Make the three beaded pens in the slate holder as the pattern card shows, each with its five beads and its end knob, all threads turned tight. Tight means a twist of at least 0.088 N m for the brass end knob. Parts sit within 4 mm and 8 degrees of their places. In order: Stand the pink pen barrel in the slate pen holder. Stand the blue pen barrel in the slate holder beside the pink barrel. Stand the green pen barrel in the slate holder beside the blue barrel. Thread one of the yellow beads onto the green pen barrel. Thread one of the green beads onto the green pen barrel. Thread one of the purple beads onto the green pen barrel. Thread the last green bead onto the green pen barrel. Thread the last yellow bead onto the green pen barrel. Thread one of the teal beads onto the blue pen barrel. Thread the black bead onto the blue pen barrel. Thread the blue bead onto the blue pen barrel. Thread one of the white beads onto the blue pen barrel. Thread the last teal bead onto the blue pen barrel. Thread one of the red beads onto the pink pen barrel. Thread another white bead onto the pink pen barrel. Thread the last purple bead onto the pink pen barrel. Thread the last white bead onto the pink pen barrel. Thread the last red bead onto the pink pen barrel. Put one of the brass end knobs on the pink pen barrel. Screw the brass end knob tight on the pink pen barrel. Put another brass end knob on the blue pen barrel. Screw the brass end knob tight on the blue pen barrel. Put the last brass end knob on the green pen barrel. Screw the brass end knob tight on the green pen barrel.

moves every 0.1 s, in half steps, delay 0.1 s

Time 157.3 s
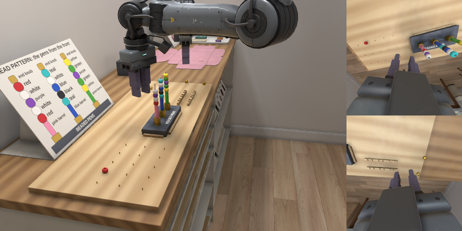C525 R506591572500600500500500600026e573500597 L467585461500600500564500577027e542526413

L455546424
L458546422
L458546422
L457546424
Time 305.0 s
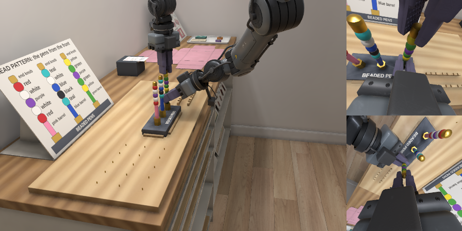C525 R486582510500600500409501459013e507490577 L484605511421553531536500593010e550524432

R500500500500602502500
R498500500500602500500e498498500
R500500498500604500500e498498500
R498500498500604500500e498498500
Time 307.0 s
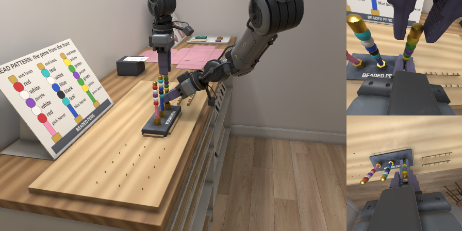C525 R486582510500600500522500598024e511493577 L484605511421553531536500593010e550524432

R502500500500414500500e480478501
R500500500500400500500
R500500500500398500500
R500500498500396500500
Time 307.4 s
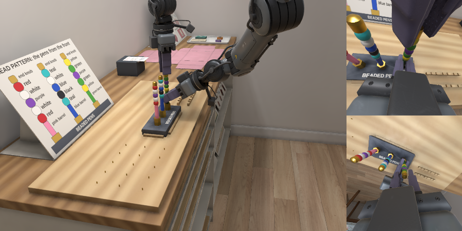C525 R486582510500600500452500588024e507489577 L484605511421553530536500593010e550524432

R500500500500396500500e476472497
R500500500500398500500
R500500500500396500500
R502500500500396500500
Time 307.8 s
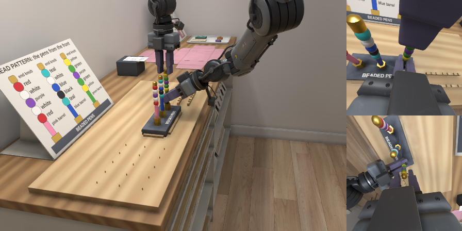C525 R486582510500600500403500526024e502483576 L484605511421553530536500593010e550524432

R502500500500398500500e477470491
R500500500500398500500
R500498500500396500500
R502500500500396500500
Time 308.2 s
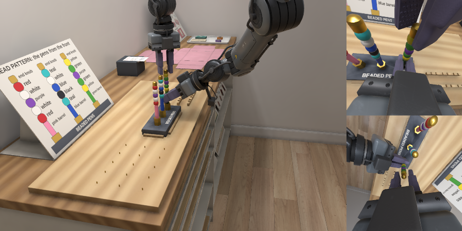C525 R486582510500600500414500448024e497477575 L484605511421553530536500593010e550524432

R500500500500398500500e478468485
R500500500500398500500
R500500500500396500500
R502500500500396500500
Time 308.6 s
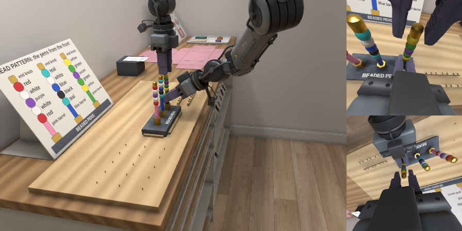C525 R486582510500600500477500403024e492470571 L484605511421553530536500593010e550523432

R500498500500398500500e478468479
R500500500500398500500e486478486
R500500500500396500500e493488493
R502500500500396500500e498498498
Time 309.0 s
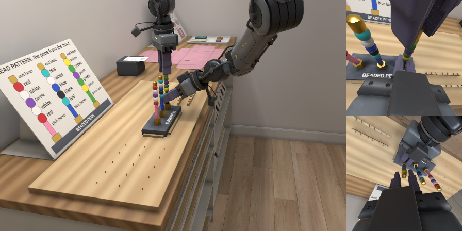C525 R486582510500600500554500416024e489465568 L484605511421553530536500593010e550524432

R500500500500396500500e500500500
R500500500500398500500e500498500
R500500500500398500500e502502502
R500500500500396500500e502502502
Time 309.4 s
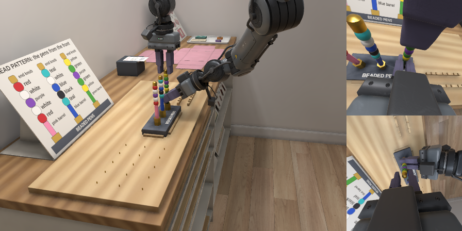C525 R486582510500600500598500480024e489465568 L484605511421553530536500593010e550524432

R500500500500396500500e500498502
R500500500500398500500e500500500
R502500500500408500500e498496498
R500500500500444500500
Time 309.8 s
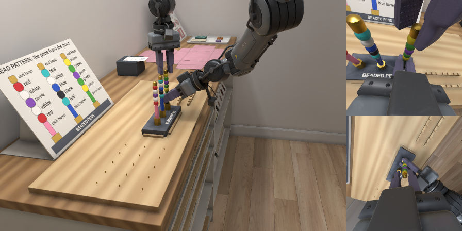C525 R486582511500600500584500554024e489465568 L484605511421553531536500593010e550524432

hold
hold
R502500500500500498485
hold
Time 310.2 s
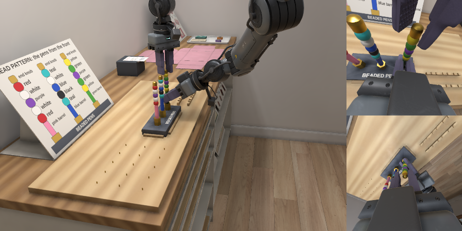C525 R486582510500600500580500560024e489464567 L484605511421553530536500593010e550523432

hold
hold
hold
hold
R500500500500510502496
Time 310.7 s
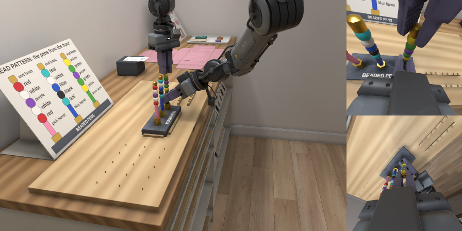C525 R486582510501600500580499560012e489464567 L484605511421553531536500593010e550523432

R500500500500550502500
R500500500500588500504
R498500500500600500500
R498500500500602500500
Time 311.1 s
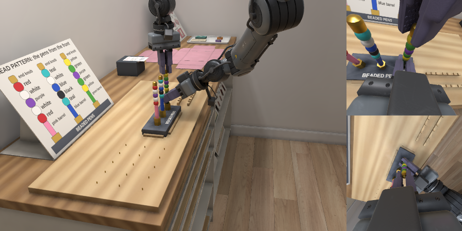C525 R486582510500600500598499518012e492469571 L484605511421553531536500593010e550523432

R500500500500604502500
R500500500500604502500
R500500498500604500500
R498500500500604500500
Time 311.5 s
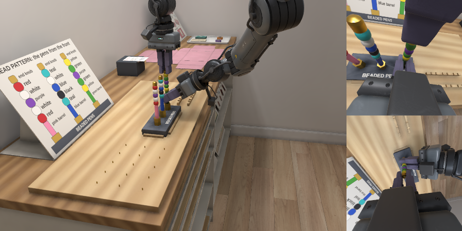C525 R486582510500600500582500442012e497477574 L484605511421553531536500593010e550523432

R500500500500602502500
R500500500500602502500
R500500498500604500500
R500500498500604500500
